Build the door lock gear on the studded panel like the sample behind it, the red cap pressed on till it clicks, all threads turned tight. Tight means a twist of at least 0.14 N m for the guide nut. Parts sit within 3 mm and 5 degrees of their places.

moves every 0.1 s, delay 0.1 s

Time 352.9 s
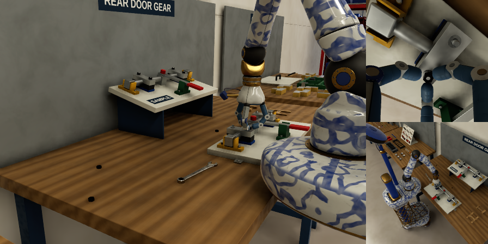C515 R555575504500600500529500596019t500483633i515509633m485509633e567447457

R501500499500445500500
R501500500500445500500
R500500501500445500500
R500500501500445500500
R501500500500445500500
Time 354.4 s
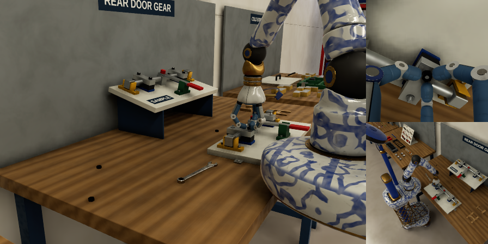C515 R556575504500600500466500406019t500483633i515508633m485509633e587448467

R499500500500445500500
R499500500500445500500
R499500499500449500500e518506509
R500500500500468501500
hold
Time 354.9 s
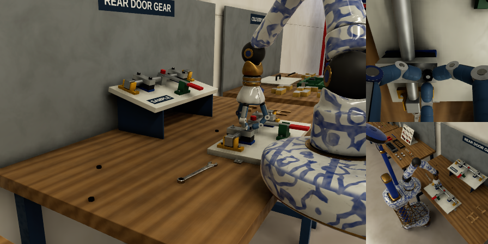C515 R555575504501600500558499419019t500483633i515508633m485509633e595450471

hold
R499500500500500500500
Rt500503500i497499500m503498500
Rt500505500i496498500m505497500
R500499500t500505500i496498500e505501502
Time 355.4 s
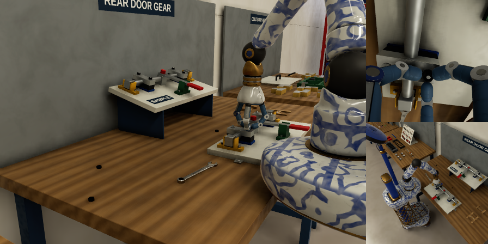C515 R555575504500600499562499421014t500485633i513508633m487507633e595450471

R500499500500503500500t500504500i500500499m505497500e506501503
R500500500500510500500t500504500i500500499m505497499e502500501
R500500500500528500500t500504500m500500499
R501500500500546500500t500501498i496497498m504498497
R501501500500554500500t500502497i494497497m505496496
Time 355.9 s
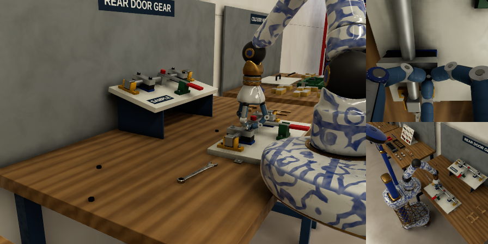C515 R555575505500600500527500404009t500489633i513507632m490506633e594450470

R501501500499556500500t500503497i494497497
R501500500499556500500i495498498m505498497
R501501500499556499500
R501501499500555499500
R501501499500555500500
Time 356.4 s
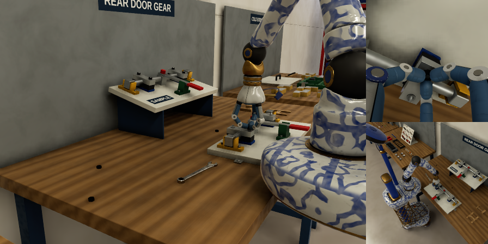C515 R556575505500600500431500428008t500489632i511507632m490505632e586448466

R501501498500556500500
R500501498499556500500
R500501498499555500500
R500501498500555500500
R499501498500556499500
